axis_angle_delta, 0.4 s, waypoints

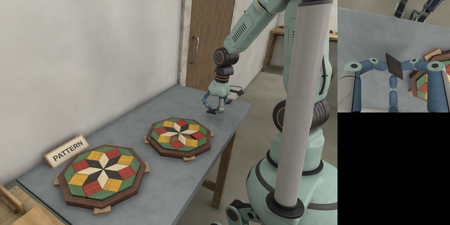R 299 -57 58, 5 0 -100, 12 99 0, 32, tips 0 -24 132, 22 12 132, -20 10 132. Base. Camera -164 699 525, 62 -61 -49, -69 -72 3

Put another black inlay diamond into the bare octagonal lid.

position: -1.5 13.4 -0.1; rotation: 0.15 -0.12 -0.98 25.7; gripper: 1.7; thumb: 0.0 0.2 -0.2; index: -0.5 -0.3 -0.2; middle: 0.4 0.1 -0.1
